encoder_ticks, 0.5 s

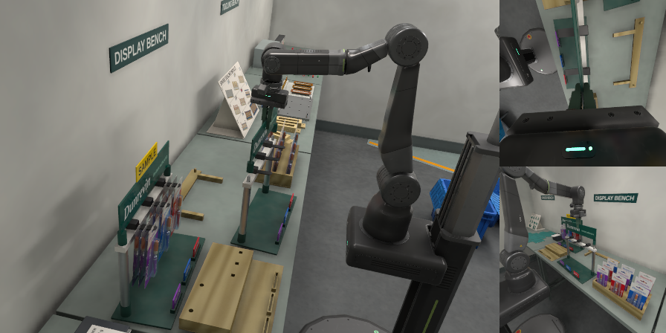R joints -5 19 78 0 83 -82, 506 -27 356, 0 -1 -100, 100 -5 0, 3. Torso joints 524. Base. Camera 333 1250 880, 14 -87 -47, -97 -21 10
1990,2260,2941,2044,2993,1117,3,524,0,0,2048

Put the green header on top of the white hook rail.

1991,2268,2959,2044,2966,1116,0,524,0,0,2048
